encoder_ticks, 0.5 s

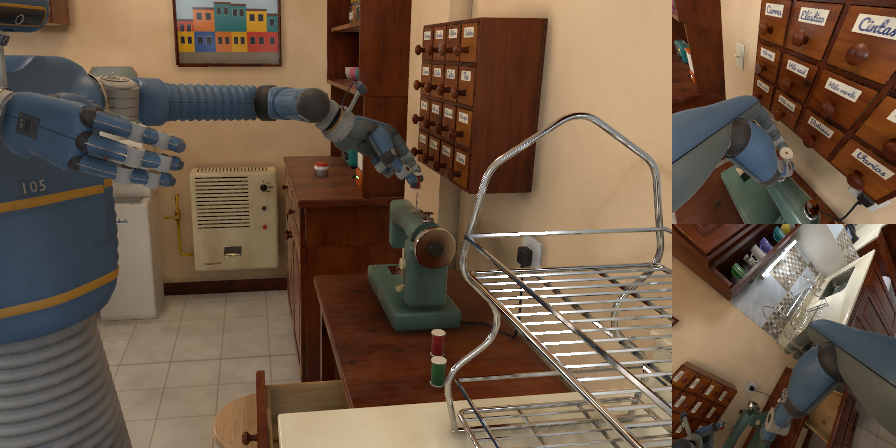R joints 146 39 39 143 4 41 32, 565 4 1285, 24 93 -27, 95 -28 -11, 154, tips 26 -17 196, 37 167 199, 7 168 200, -22 168 194. L joints 80 75 103 112 33 99 -29, 693 691 1126, 68 18 -71, 26 -97 0, 6, tips 27 -52 197, 29 -97 199, 11 -72 102, -18 -68 90. Torso joints 308. Camera 1450 -635 1431, -58 77 -27, 80 60 1
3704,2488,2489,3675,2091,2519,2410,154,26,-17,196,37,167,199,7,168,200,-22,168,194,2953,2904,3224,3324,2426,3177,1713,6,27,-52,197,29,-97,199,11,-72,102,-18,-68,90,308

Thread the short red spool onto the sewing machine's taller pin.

3704,2488,2489,3676,2091,2520,2410,154,26,-17,196,37,167,199,7,168,200,-22,168,194,2948,2895,3225,3312,2415,3177,1715,0,28,-62,194,30,-87,196,11,-71,102,-18,-67,91,308
